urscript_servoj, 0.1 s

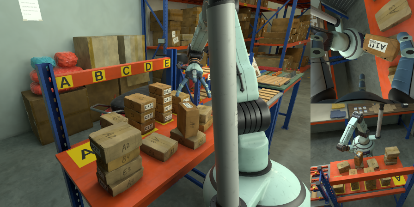R joints 37 16 101 16 101 10, 257 -134 271, -44 58 -68, 41 -54 -73, 142, tips 0 -91 141, 79 45 142, -79 46 141. Torso joints 239. Base. Camera -238 573 545, 68 -63 -37, -68 -73 -2
servoj([0.6492, 0.2791, 1.7710, 0.2796, 1.7704, 0.1783])
rq_move(0)
set_thumb([0.000, -0.091, 0.141])
set_index([0.079, 0.045, 0.142])
set_middle([-0.079, 0.046, 0.141])
set_torso([0.239])
set_base([0.000, 0.000, 0.0000])

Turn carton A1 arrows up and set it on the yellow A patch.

servoj([0.8136, 0.2913, 1.8318, 0.4441, 1.7691, 0.2895])
